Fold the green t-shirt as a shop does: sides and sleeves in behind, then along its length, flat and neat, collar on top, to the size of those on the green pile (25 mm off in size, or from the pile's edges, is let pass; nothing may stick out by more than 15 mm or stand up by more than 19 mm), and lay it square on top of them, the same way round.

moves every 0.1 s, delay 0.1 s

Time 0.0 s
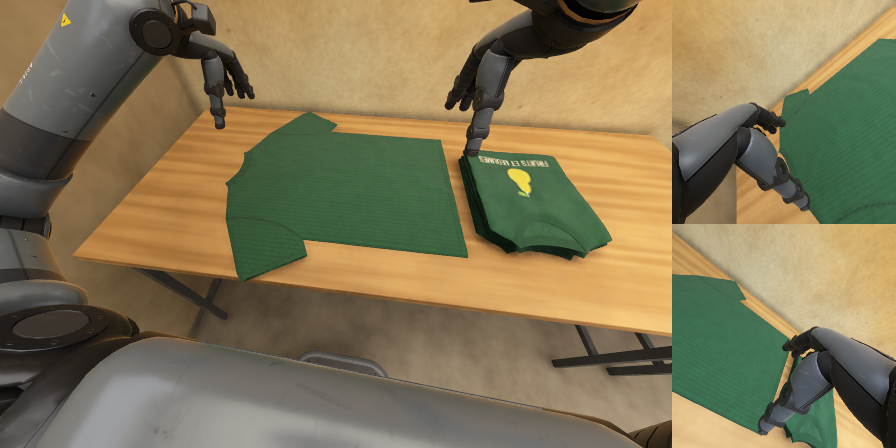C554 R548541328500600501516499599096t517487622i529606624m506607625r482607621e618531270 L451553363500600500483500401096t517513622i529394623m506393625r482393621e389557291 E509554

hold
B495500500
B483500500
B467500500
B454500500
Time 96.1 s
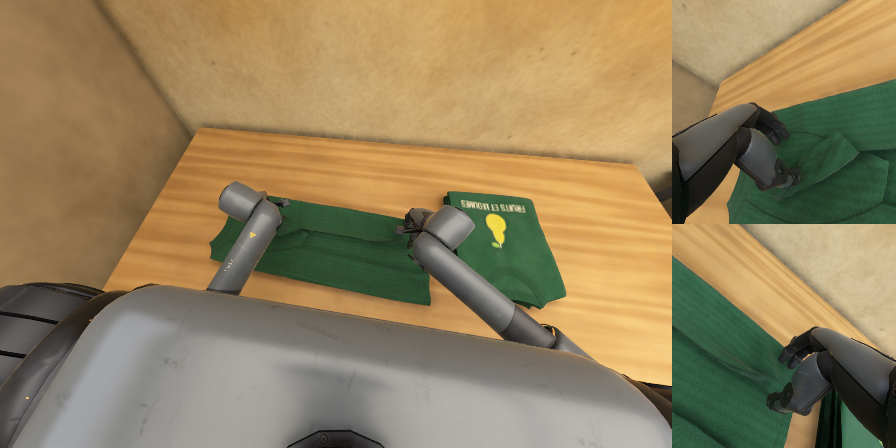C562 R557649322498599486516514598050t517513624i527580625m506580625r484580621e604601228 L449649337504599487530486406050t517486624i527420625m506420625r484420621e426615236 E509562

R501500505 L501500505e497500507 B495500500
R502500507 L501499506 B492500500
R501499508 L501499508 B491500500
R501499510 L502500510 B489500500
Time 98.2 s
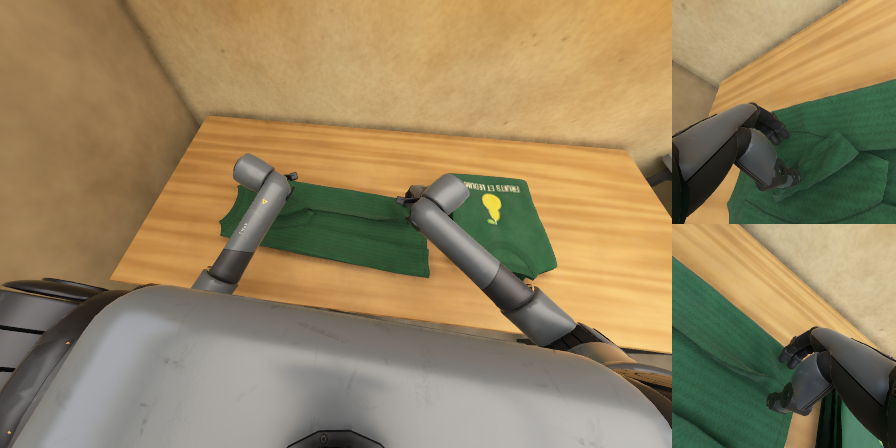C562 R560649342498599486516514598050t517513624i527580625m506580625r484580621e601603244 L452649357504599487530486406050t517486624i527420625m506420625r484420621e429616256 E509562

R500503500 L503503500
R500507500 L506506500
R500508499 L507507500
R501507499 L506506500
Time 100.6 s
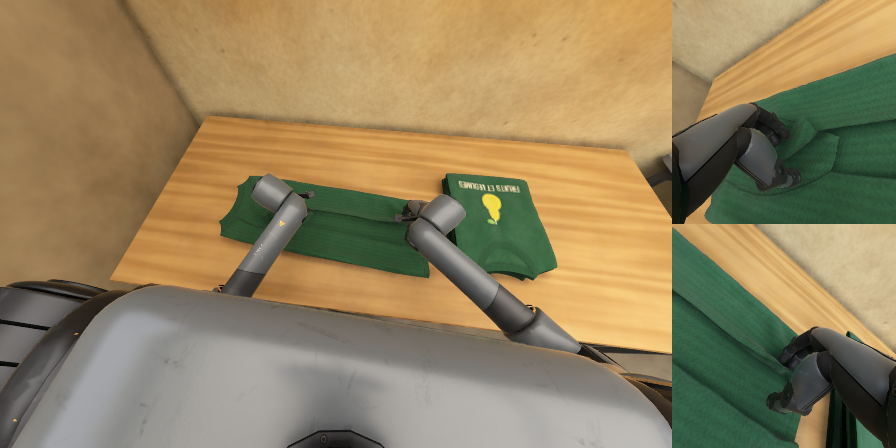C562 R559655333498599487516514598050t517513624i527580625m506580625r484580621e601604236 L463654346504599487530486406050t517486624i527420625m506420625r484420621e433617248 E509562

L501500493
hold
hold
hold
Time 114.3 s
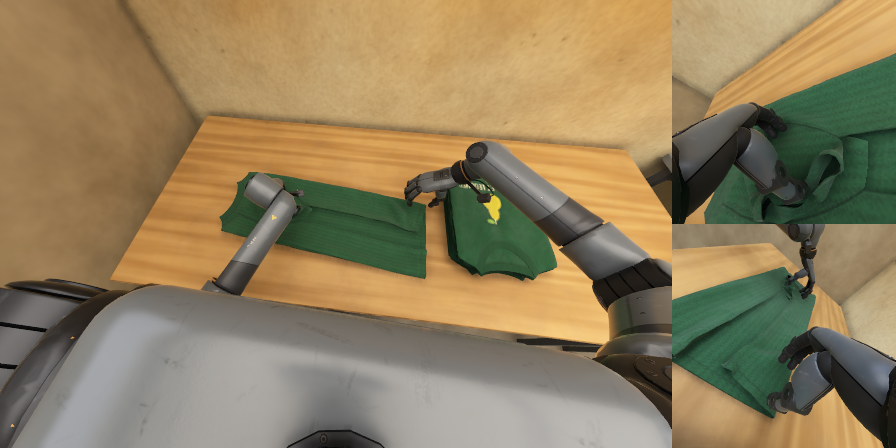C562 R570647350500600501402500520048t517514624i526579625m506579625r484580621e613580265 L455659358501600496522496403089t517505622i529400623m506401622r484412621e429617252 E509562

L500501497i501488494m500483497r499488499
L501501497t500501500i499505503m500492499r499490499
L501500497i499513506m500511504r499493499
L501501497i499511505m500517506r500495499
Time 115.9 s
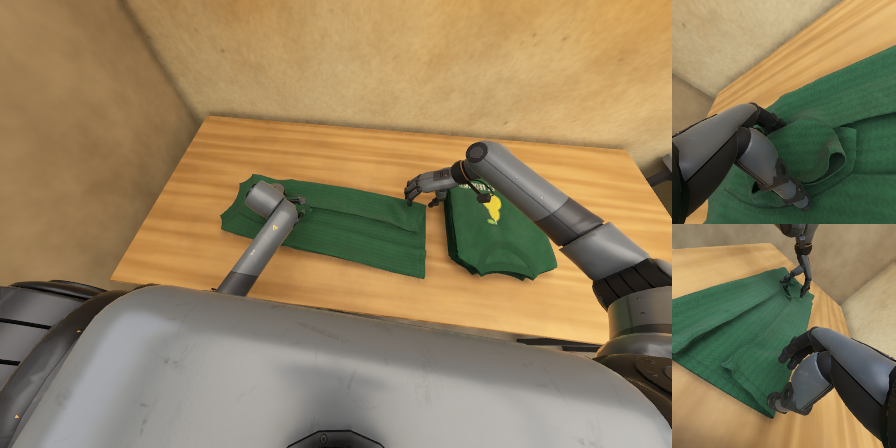C562 R570647350500600500402500520048t517514624i526579625m506579625r484580621e613580264 L456659353500600498522498403096t517513622i529397624m506394625r482393621e429617246 E509562

L500502496i500496498
L501502496m500503501
L501502496500500500500
L501502496
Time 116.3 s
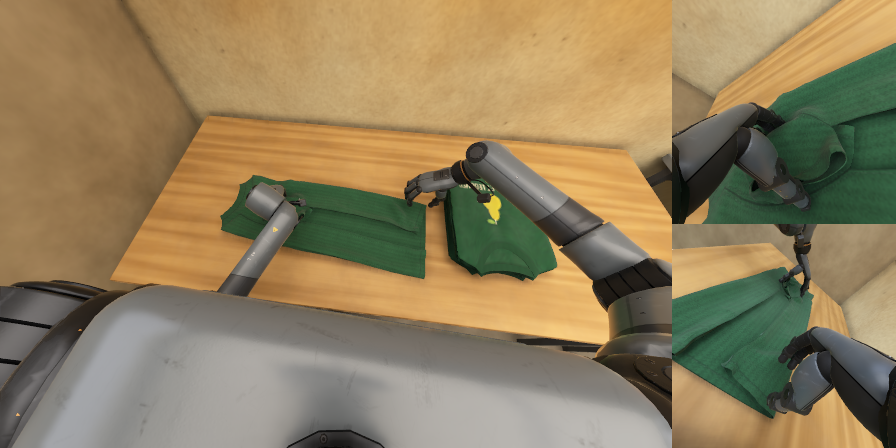C562 R570647350500600500402500520048t517514624i526579625m506579625r484580621e613580264 L457659352500600498522498403096t517513622i529393623m506394625r482393621e429617245 E509562

L501502496i500501501
L500502496
L500502496i500502501
L500502496m500503500
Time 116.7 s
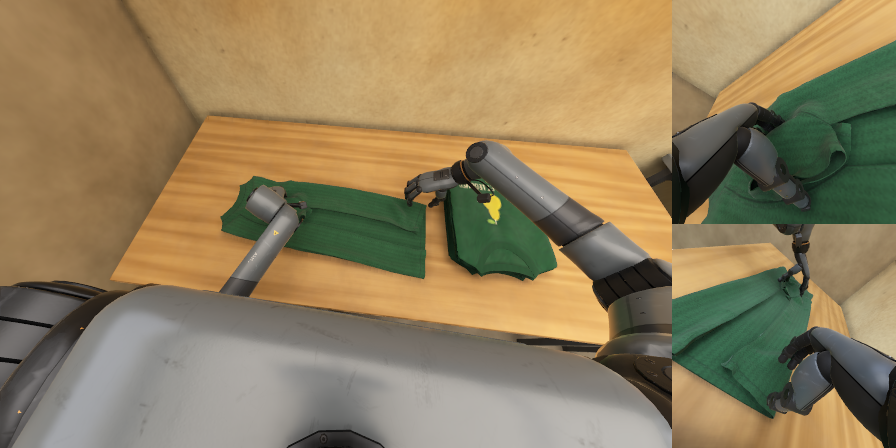C562 R570647350500600500402500520048t517514624i526579625m506579625r484580621e613580264 L457659351500600499522499403096t517513622i529392623m506393625r482393621e429616243 E509562

L500502497
L500502498
hold
Lm500502501
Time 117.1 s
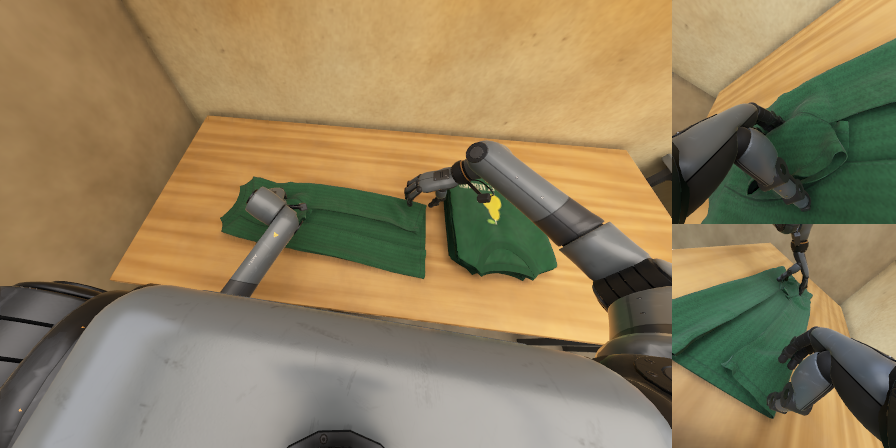C562 R570647350500600500402500520048t517514624i526579625m506579625r484580621e613580265 L457659349500600499522499403096t517513622i529394623m506393625r482393621e429616242 E509562

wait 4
L500495500t499495502i499505502m500506500r500505500
L500489499499501499500t499490502i499510502m500511500r501510500
L500487500t500488502i499512501m500512500r501512500
L500487500499501500500t500488501i499511500m500512500r501512500
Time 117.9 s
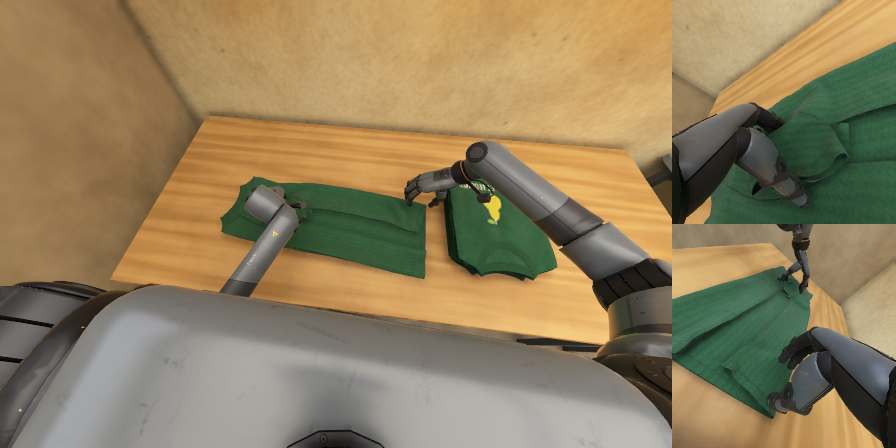C562 R570647350500600500402500520048t517514624i526579625m506579625r484580621e613580264 L457657349501600498522498402094t517509623i529399625m506399625r483399621e429616242 E509562

L500486500i499509499m500512500r501512500
L500486500500501500500i499510500m500512500r501512500
L500487500500502500500t500496498i499511500m500510500r501510500
L501487500500502500500t500493499i500505500m500505500r500505500
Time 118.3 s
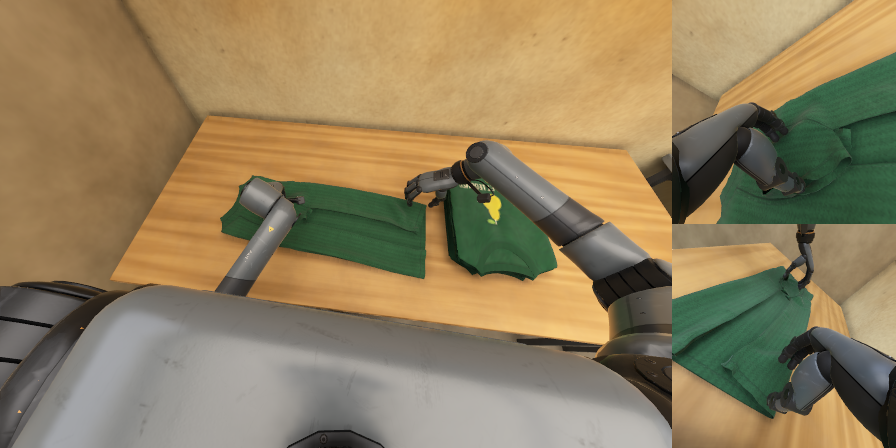C562 R570647350500600500402500520048t517514624i526579625m506579625r484580621e613580264 L457651349501600498520498402066t517497624i527413625m506415625r484414621e429616243 E509562

L502488499500505500500t500490500i500504500m500503500r500503500
L505488498500508500500t500494500i500505499m500504499
L509488496500509499500t501479497i499515498m500508498
L513488495500509499500t500498500i500501500m500499500
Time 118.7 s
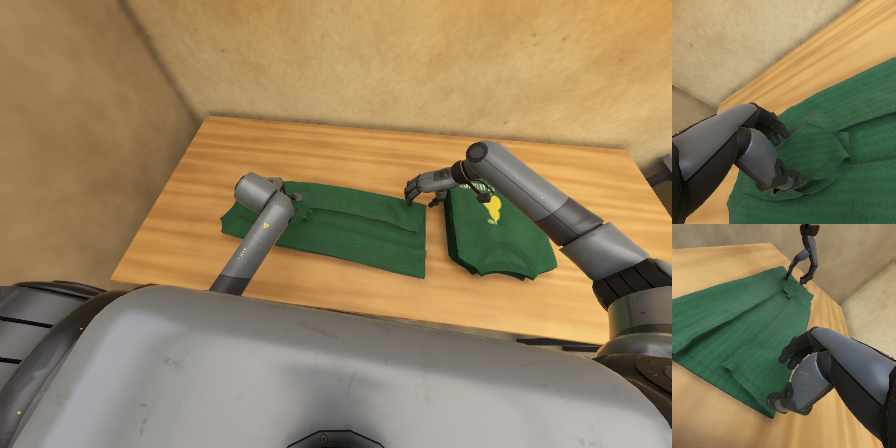C562 R570647350500600500402500520048t517514624i526579625m506579625r484580621e613580264 L458645349500600498513498401050t517488624i526421625m506421625r484420621e427616244 E509562

L517489493500509500500i500495501m500497501
L522488492501510500500
L525488491501510500500i500497500
L527489490500509500500
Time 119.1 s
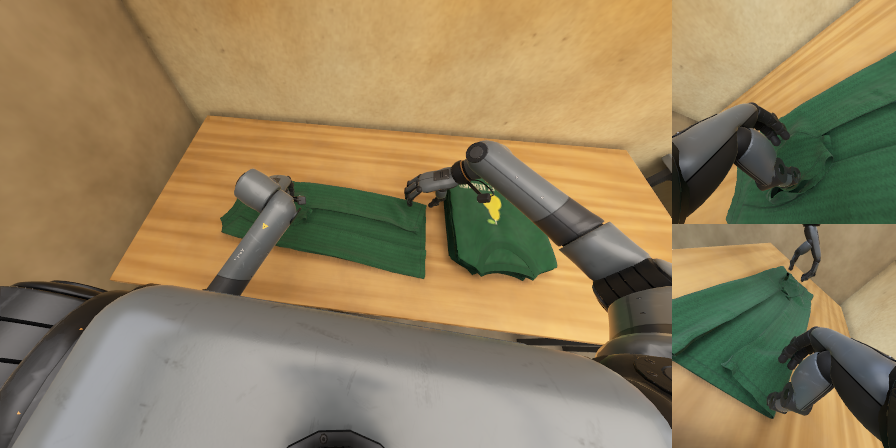C562 R570647350500600500402500520048t517514624i526579625m506579625r484580621e613580264 L466640346500600499498499400047t517485624i526422625m506421625r484420621e426615245 E509562

L530489489500509500500
L532489488500510500500
L534489487500510500500e504501508
L532491487500509499500e504501508
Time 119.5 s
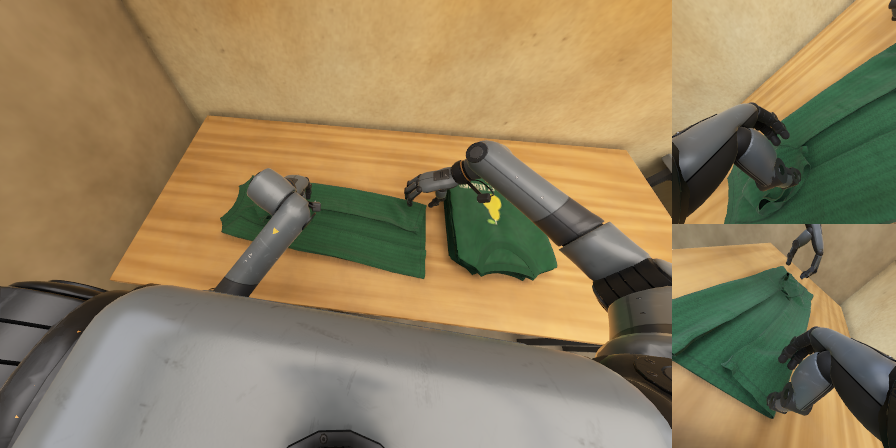C562 R570647350500600500402500520048t517514624i526579625m506579625r484580621e613580264 L479635341500600499484499401048t517485624i526421625m506421625r484420621e428616247 E509562

L520494492500505499500
hold
hold
hold
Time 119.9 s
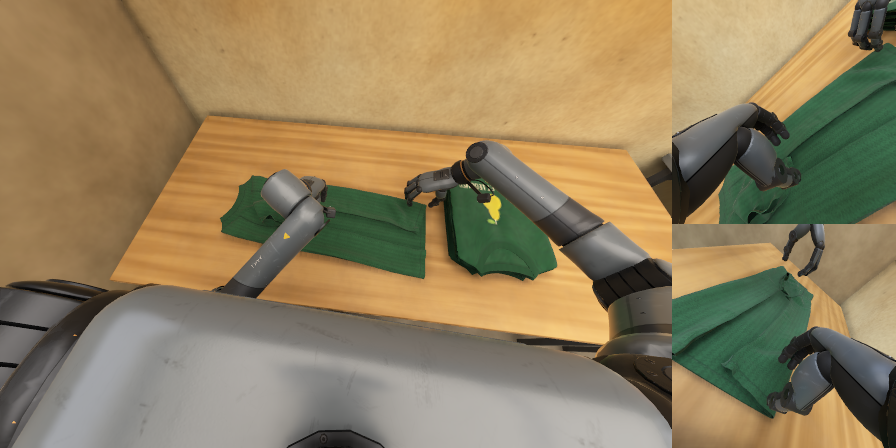C562 R570647350500600500402500520048t517514624i526579625m506579625r484580621e613580264 L488632337500600499476499403048t517485624i526421625m506421625r484420621e429616249 E509562

L500500500
L498500500t500498500i500502500m500502500r500502500
L484503501501498500500t500494500i500503500
L469505502502495500500t500498500i500502500
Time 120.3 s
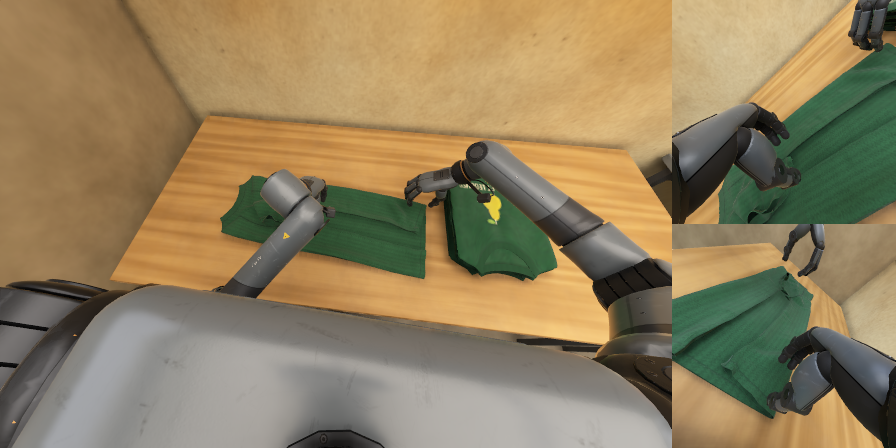C562 R570647350500600500402500520048t517514624i526579625m506579625r484580621e613580264 L488632337500600499476499403047t517485624i526421625m506421625r485421621e429616249 E509562

L463506501502494500500
L464507501502494500500
L467508501502494500500
L470508501502494500500
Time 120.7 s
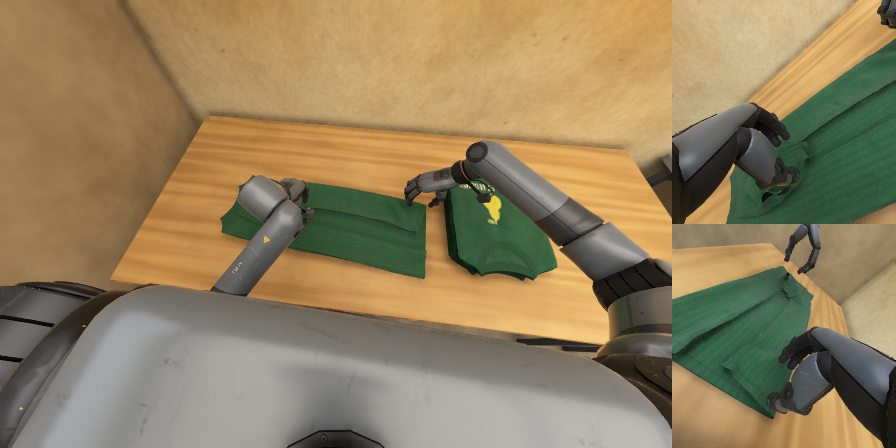C562 R570647350500600500402500520048t517514624i526579625m506579625r484580621e614580264 L473635338501600502484502401043t517483624i526423625m506423625r485422621e423614241 E509562

L472508501502494500500
L474508501502494500500
L477509501503494500500
L479509501502495501500
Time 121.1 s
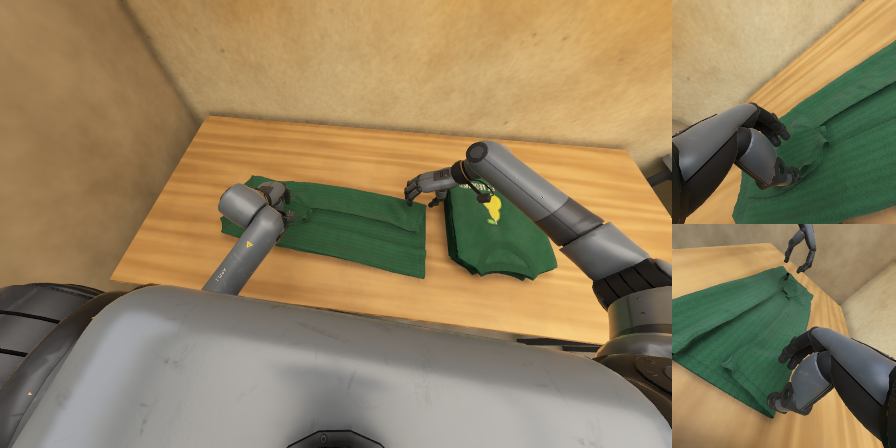C562 R570647350500600500402500520048t517514624i526579625m506579625r484580621e613580264 L461639339501600505493505400044t517483624i526423625m506423625r485422621e420612234 E509562

L481509501501496501500
L483510501501497500500
L485511501
L487511500501499500500
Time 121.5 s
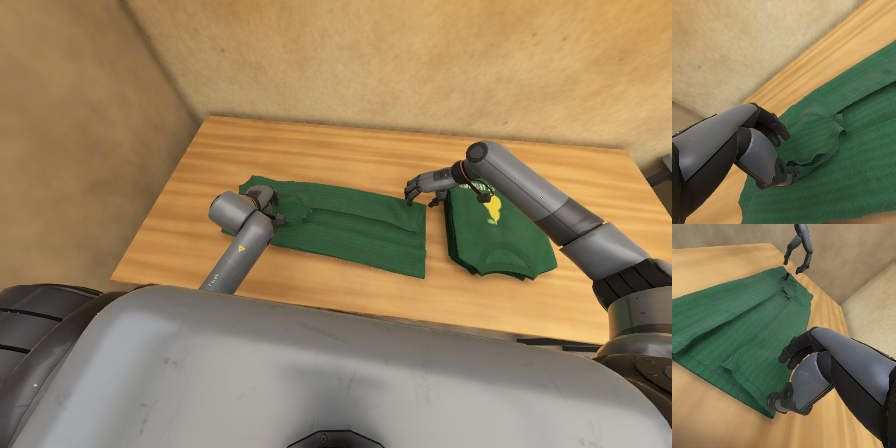C562 R570647350500600500402500520048t517514624i526579625m506579625r484580621e613580264 L452643339500600507499507400044t517483624i526423625m506423625r485422621e419610229 E509562

L489511500501498500500
L491511500501498500500
L495507500
hold
